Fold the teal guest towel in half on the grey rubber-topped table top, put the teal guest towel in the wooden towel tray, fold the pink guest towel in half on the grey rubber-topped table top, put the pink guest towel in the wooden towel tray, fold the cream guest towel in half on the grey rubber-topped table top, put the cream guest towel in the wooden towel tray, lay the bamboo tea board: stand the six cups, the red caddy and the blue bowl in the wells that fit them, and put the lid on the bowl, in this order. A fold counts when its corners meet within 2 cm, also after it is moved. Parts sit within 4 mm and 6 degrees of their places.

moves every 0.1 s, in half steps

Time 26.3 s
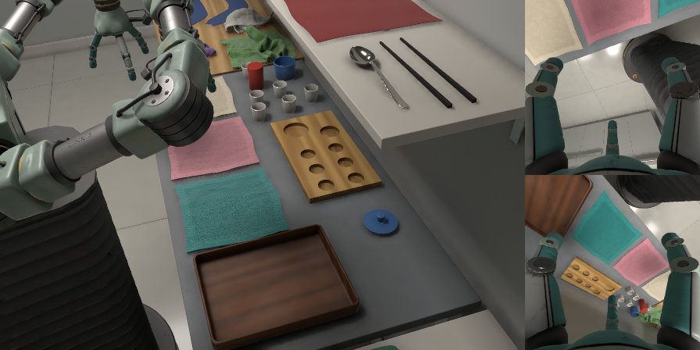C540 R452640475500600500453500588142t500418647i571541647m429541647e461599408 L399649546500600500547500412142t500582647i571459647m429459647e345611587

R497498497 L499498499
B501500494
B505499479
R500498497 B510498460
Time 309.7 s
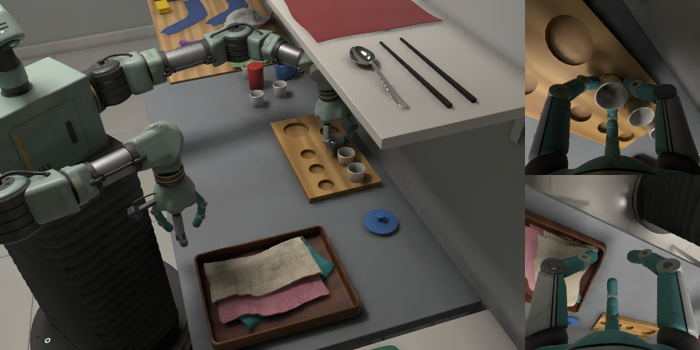C540 R445695437500600500482500598051t500467647i529516646m471517646e388634395 L539712534515599500599485501038t500525646i525486646m477486647e471652574

hold
hold
L497496500
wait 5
L497494500t500497499i493502498m506503498
Lt500499500i498500500m502501500
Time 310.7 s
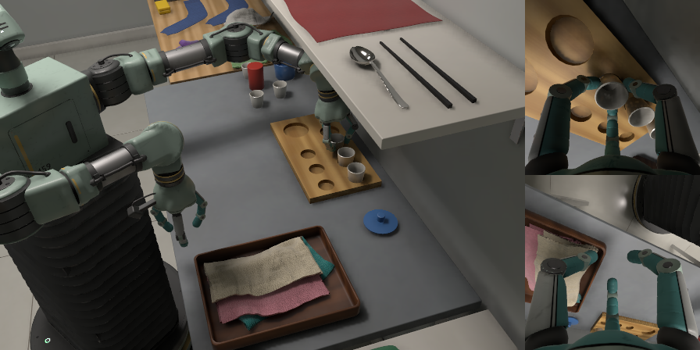C540 R445695437500600500482500598051t500467647i529516646m471517646e388634395 L539712535515599500599485500038t500526646i525486646m477487647e471652574

Lt500501500i501499500m499499500
L497494500t500503500i502499500m498499500
Lt500504500i503499500m497498500
Lt500506500i505498500m496497500
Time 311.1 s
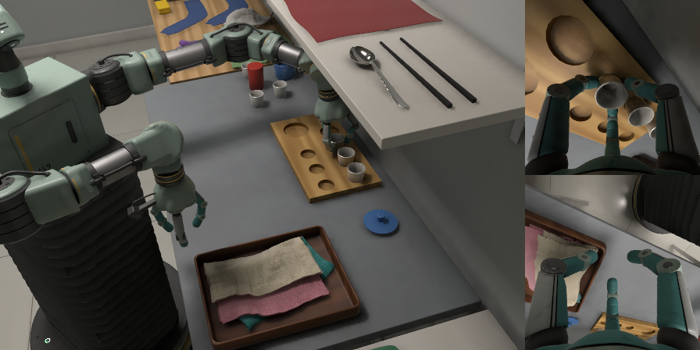C540 R445695437500600500482500598051t500467647i529516646m471517646e388634395 L539712535515599500599485500044t500529647i527485647m474485647e471652574

Lt500509500i507496500m493496500
Lt500508500i505497500
hold
hold
hold
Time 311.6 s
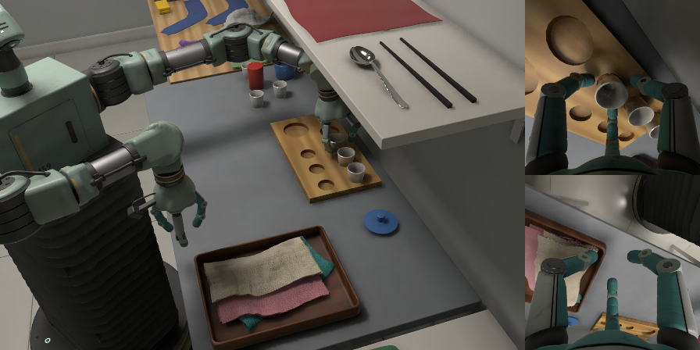C540 R445695437500600500482500598051t500467647i529516646m471517646e388634395 L539712535515599500599485500059t500538647i533481647m468481647e471652574

hold
L496488501
L496480501
L496464501
L496452501
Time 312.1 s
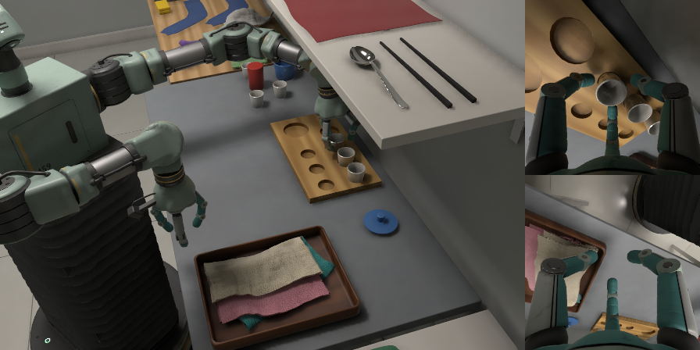C540 R445695437500600500482500598051t500467647i529516646m471517646e388634395 L539709535515599500599485501059t500538647i533481647m468481647e471651574

L491438505
L484434515
L465446533500502500500
L447462555
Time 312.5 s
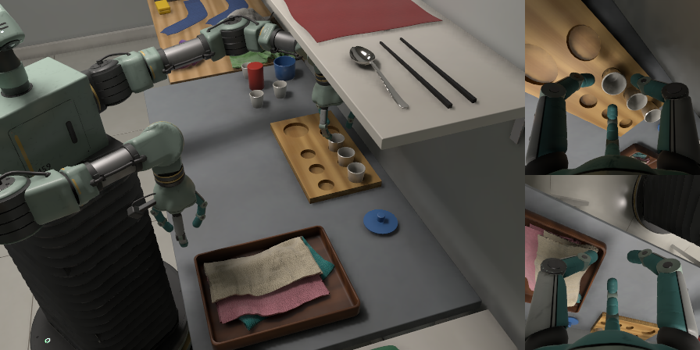C540 R445695437500600500482500598051t500467647i529516646m471517646e388634395 L536700537515599500599485500059t500538647i533481647m468481647e470648577

L430482572500504500500
L421492583
L417496587500504500500
L417498590499504499500
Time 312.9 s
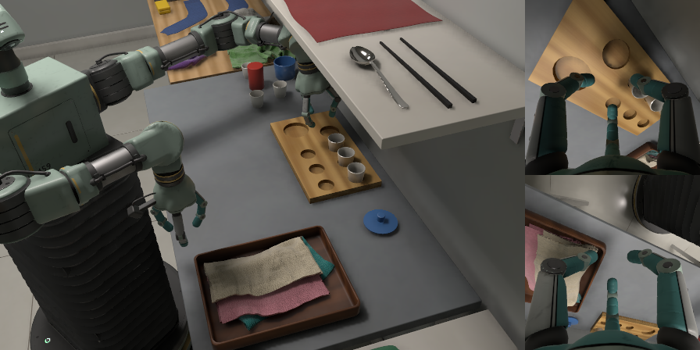C540 R445695437500600500482500598051t500467647i529516646m471517646e388634395 L525699550515599500599485498059t500538647i533481647m468481647e461651590

L417498590499504499500
L417500590500504500500
L417498587500504500500
L417500587501504499500
